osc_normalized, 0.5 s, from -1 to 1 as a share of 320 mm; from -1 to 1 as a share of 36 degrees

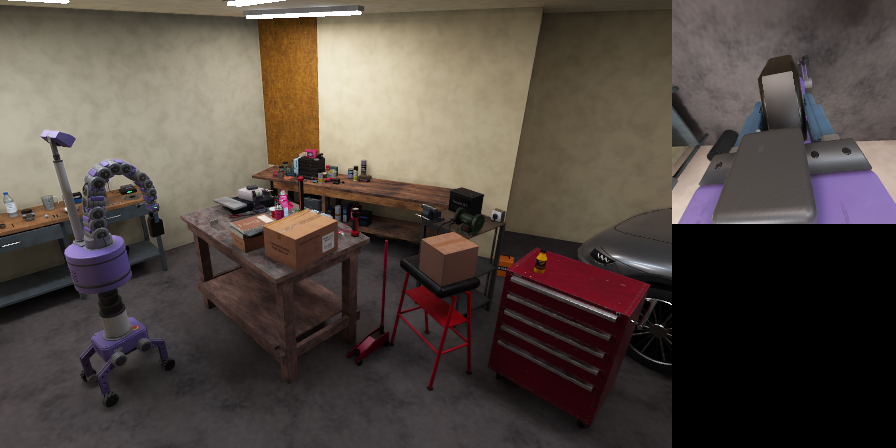R 419 -4 258, 0 1 -100, -1 -100 -1, 54. Base. Camera -824 -2685 1391, 71 57 -40, 63 -78 0

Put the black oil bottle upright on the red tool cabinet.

[0.000, 0.010, 0.000, -0.004, 0.000, 0.000, 0.00, 0.006, -0.077, -0.003]
